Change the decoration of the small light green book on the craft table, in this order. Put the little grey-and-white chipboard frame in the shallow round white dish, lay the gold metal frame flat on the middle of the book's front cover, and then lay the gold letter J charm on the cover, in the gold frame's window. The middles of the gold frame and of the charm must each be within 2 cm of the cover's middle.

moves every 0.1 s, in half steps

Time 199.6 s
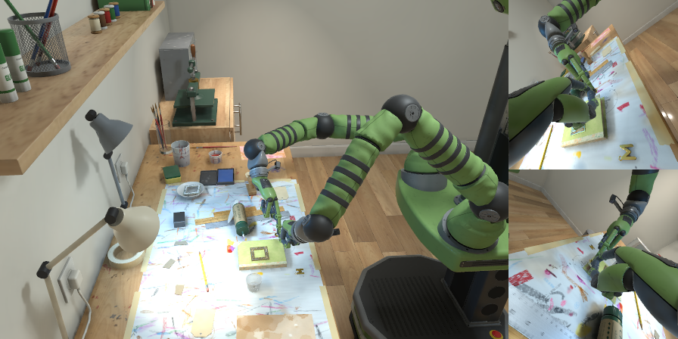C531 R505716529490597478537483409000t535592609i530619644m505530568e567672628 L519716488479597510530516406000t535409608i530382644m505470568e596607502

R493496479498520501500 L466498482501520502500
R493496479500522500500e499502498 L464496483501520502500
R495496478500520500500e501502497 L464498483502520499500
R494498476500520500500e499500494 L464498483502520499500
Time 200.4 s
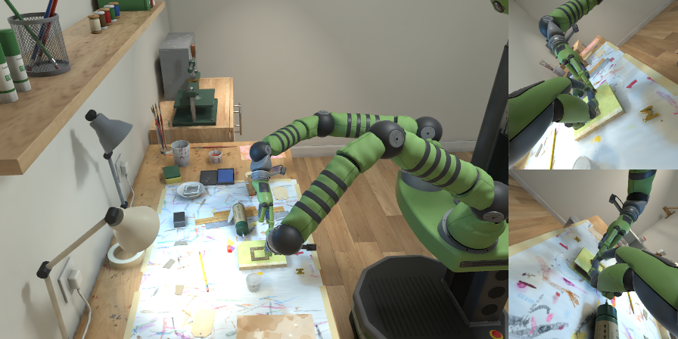C531 R502716523485597481514483403000t535592609i530619643m505530568e567670628 L506716480481597515508516402000t535409608i530381643m505470568e585621493

R494496476500520500500i499509497 L465498485501520502500e470554469
R495496473500520500500 L465498485501520502500
R495496473500520500500 L466498487503520501500
R496496475498520501500 L465496489503520501500i503489496
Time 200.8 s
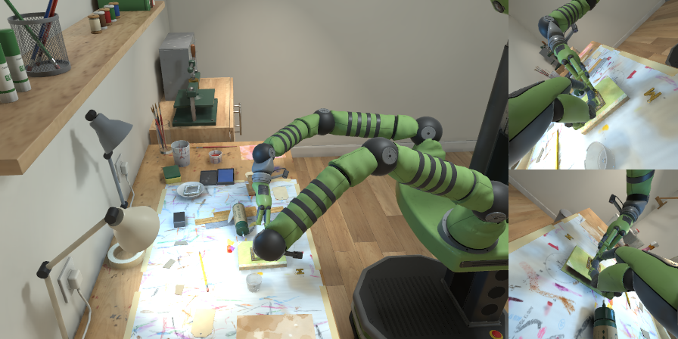C531 R500716519483597483503483401000t535592609i530619644m505530568e567667627 L500716476483597517496517401000t535409608i529381643m505470568e580630487

R497498477498520501500i499510496 L468498490500520500500
R498496479498520501500 L472496494501518502500
R500498482500518500500 L478498498501516502500i503487494
R499500485500514500500 L484500500503512501500i502488494
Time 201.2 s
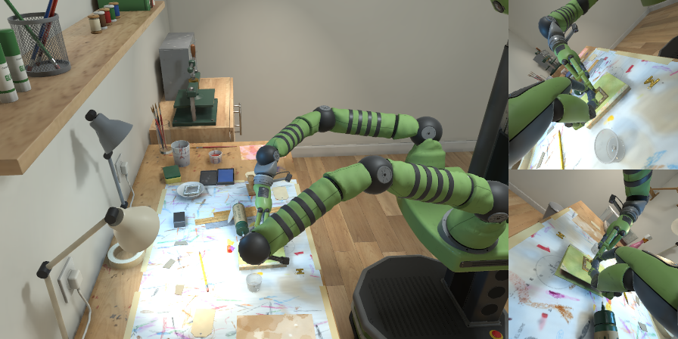C531 R500716517481597485493483402000t535592609i530618644m505530568e567664626 L494716474485597518486516402000t535409608i530381645m505470568e577640481

R495506487 L488508499
R493510488 L493510499
Li503487494
R499502494i499511495
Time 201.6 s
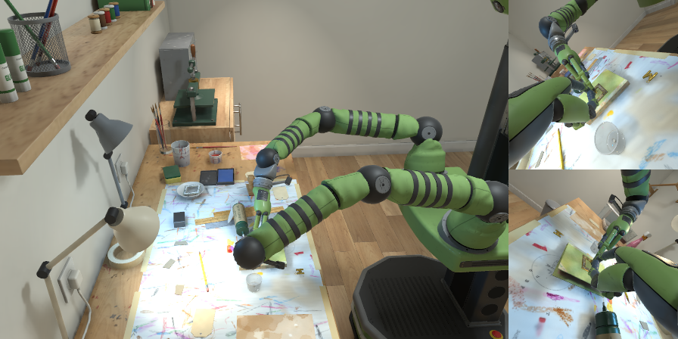C531 R499718515481597485491483402000t535592609i530619644m505530568e566664624 L493718473486597519485517403000t535409608i529381644m505470568e575646477

L504498507
Li503487493
Li503486493
Li503487493
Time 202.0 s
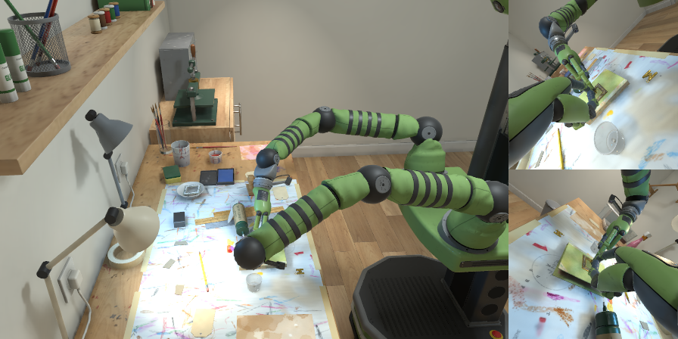C531 R499718515481597485491483402000t535592609i530619644m505530568e566664624 L493718473485597519485517403000t535409608i529381644m505470568e575645477

R500504496 L502504508
R500510496 L502510508i503488494
R500516496 L502514508
R500512496 L502512508i503489495
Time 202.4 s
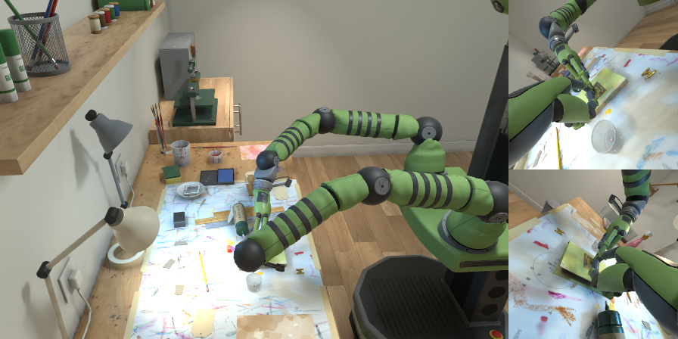C531 R499720515481597485491483402000t535592609i530619643m505530568e566665624 L493720473485597519485517403000t535409608i530381643m505470568e575647477

R500508496 L502508508
Li503489496
hold
hold
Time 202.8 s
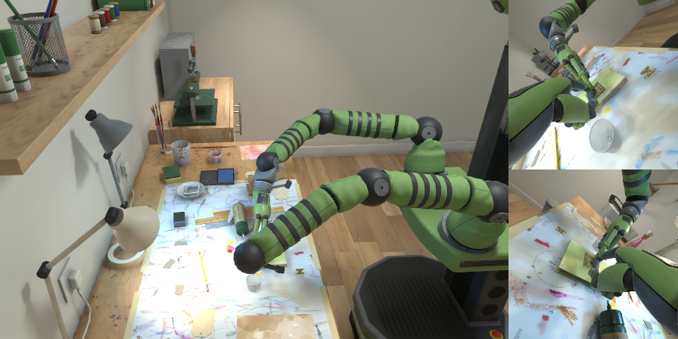C531 R499721515481597485491483402000t535592609i530619643m505530568e566665624 L493721473485597519485517403000t535409608i530382644m505470568e575647477

Li503488495
hold
R501496497 L503496505
R502496499
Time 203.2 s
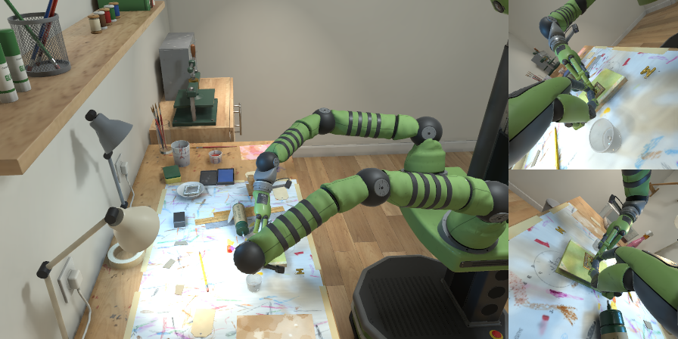C531 R499721515481597485491483402000t535592609i530619643m505530568e566665624 L493722472485597519485517403000t535409608i530381644m505470568e575647477

R501496502 L504496503
R501496502 L503496501
R501498502 L502496499
R501498502i498508497 Li502490495
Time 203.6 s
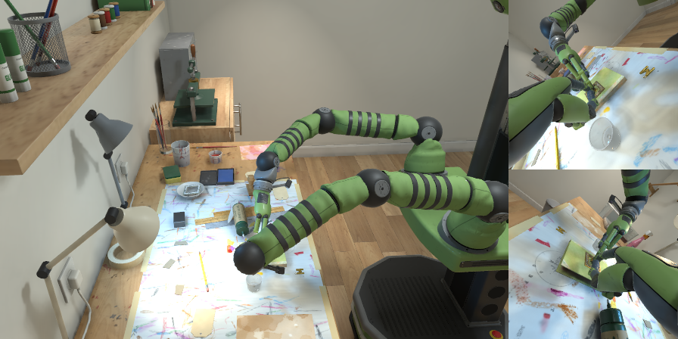C531 R499721516481597485491483402000t535592609i530622642m505530568e566665625 L493721472485597519485517403000t535409608i530378643m505470568e575648476

R501498502i498507497 L503498501
Ri498505498 Li502492496
Li502493497
Ri499503499 Li502495498
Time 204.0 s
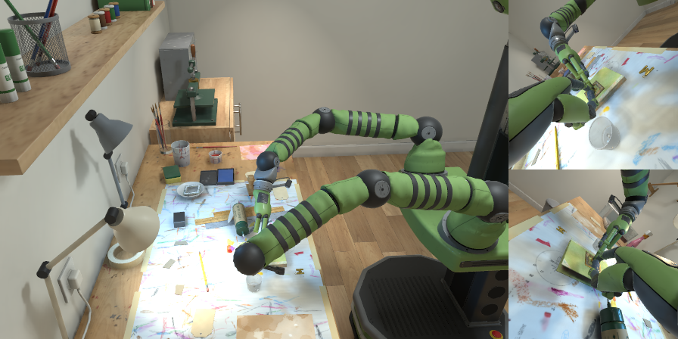C531 R499721516481597485491483402000t535592609i529623642m505530568e566665625 L493722472485597520485517403000t535409608i530377642m505470568e575648476

R500494500 L502492504i502496498
R501490502i499502499 L503490501i502497498
R502488504i500502499 L503486501
R502486504 L504486498i500498499
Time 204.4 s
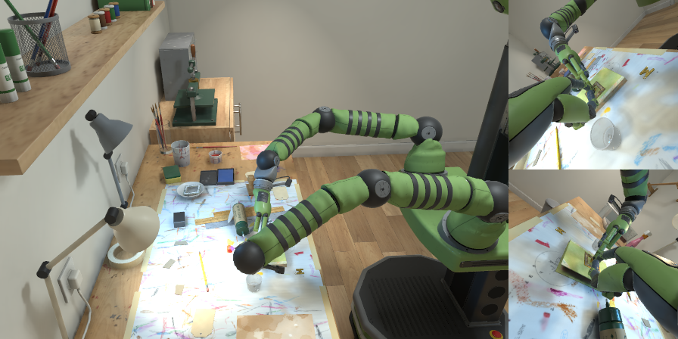C531 R499720517481597485490483402000t535592609i528623642m505530568e567665626 L493720472485597520484517403000t535409608i532375641m505470568e575648476

R505476513499502503500i501501500 L503476489499498503500i500498499
R509462525500504504500i501498501 L504464478500498504500i499503502
R518448534498504505500i501496502e512466544 L511448469503496505500i498506503e510476488
R530440534498504505500i500496501e516460551 L521438466503496505500i498506503e514462492
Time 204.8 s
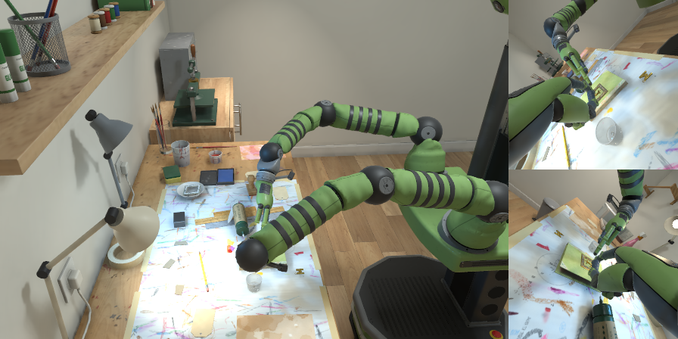C531 R500713521478596485489482402000t535592609i530621643m505530568e568660630 L494714467483596520485518403000t535409608i530378643m505470568e576644474

R544424535498504505500e523446556 L535422468503496505500i499504502e522438499
R556406536498504505500i500499500e530428556 L547408468503496505500e530420502
R561398538498504505500e536420555 L552398470503496505500i500501500e535416502
R560402536498504505500e539424552 L551400468502496504500
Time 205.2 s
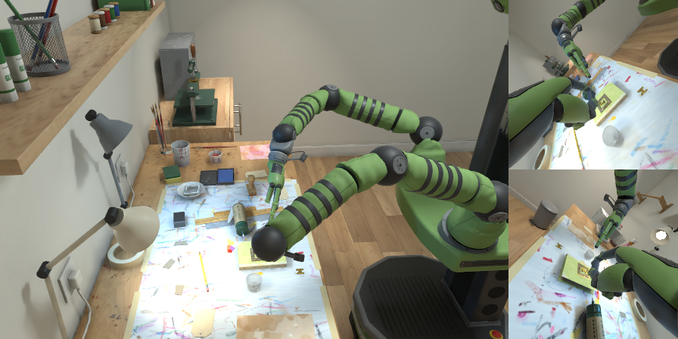C531 R510697527474595484487481403000t535592609i530619643m505530568e573647641 L501697462479595522487519403000t535409608i530381644m505470568e582630475

R551422536498504505500 L539420468502496504500
R540444533500504504500 L529444469502496504500
R524470524 L516470478502498504500
L508486489
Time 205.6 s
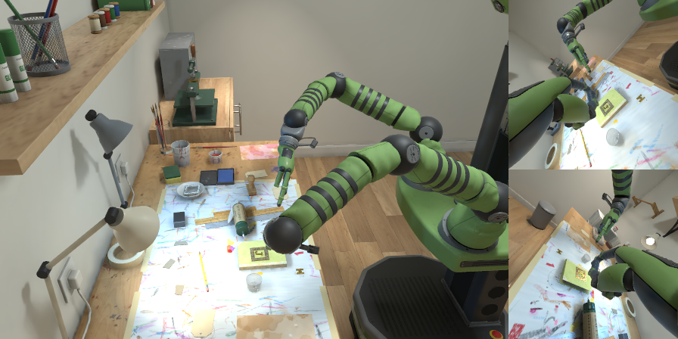C531 R516688533471595485485480403000t535592609i530619643m505530568e580637648 L506688457476595522489520403000t535409608i530381644m505470568e587622473

R504496503500500500500
hold
hold
hold
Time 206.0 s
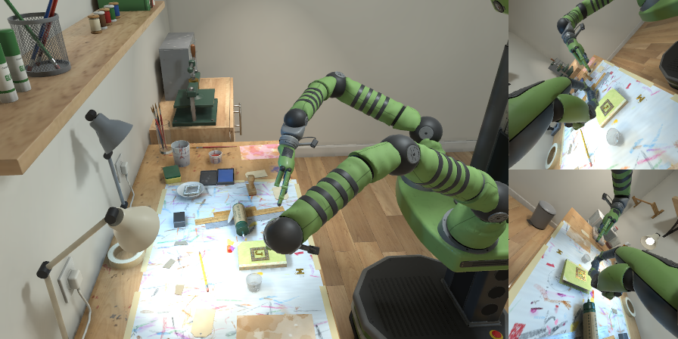C531 R516688533471595485485480403000t535592609i530619643m505530568e580637649 L506688457476594522489520403000t535409608i530381644m505470568e587621473

hold
hold
hold
hold
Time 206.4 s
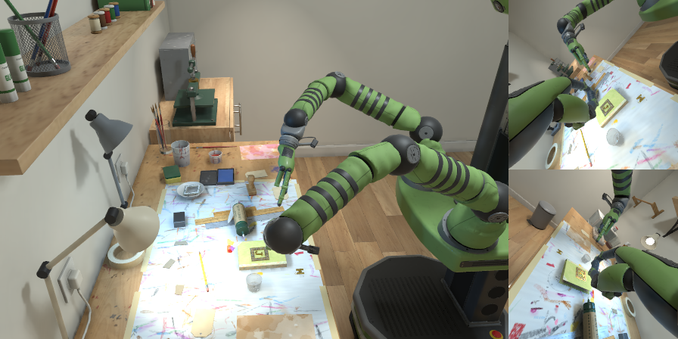C531 R516688533471595485486480403000t535592609i530619643m505530568e580637649 L505688457476595522489520403000t535409608i530381644m505470568e587621473

done
